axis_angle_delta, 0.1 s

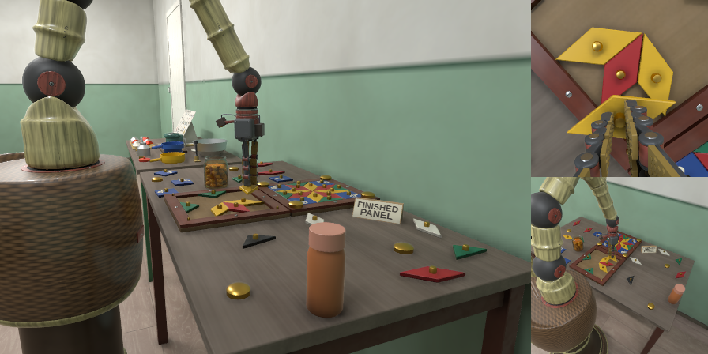R 484 149 110, 1 -1 -100, 31 95 -1, 12. Base. Camera 465 -935 371, 6 97 -23, 100 -6 0

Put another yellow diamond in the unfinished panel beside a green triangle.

position: -2.9 4.8 -0.1; rotation: 0.45 0.76 -0.47 0.7; gripper: 0.0
